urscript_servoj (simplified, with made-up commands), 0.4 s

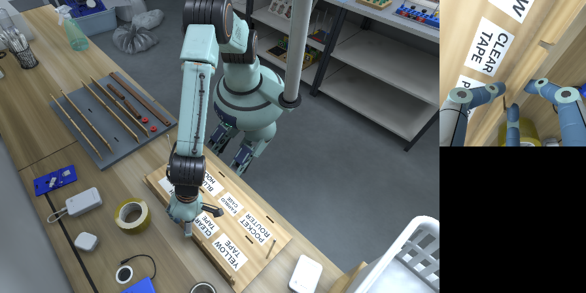R joints -34 37 88 -17 41 46, 474 316 64, 15 -1 -99, 99 0 15, 30, tips 0 -19 146, 21 13 146, -21 13 147. Torso joints 199. Base. Camera 604 620 810, -41 -47 -78, -75 66 0
servoj([-0.6018, 0.6542, 1.5324, -0.2983, 0.7092, 0.8045])
rq_move(200)
set_thumb([0.000, -0.019, 0.146])
set_index([0.021, 0.013, 0.146])
set_middle([-0.021, 0.013, 0.147])
set_torso([0.199])
set_base([0.000, 0.000, 0.0000])

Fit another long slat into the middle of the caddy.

servoj([-0.5498, 0.5390, 1.6099, -0.2687, 0.7327, 0.7263])
rq_move(186)
set_thumb([0.000, -0.027, 0.147])
set_index([0.024, 0.014, 0.146])
set_middle([-0.024, 0.014, 0.146])
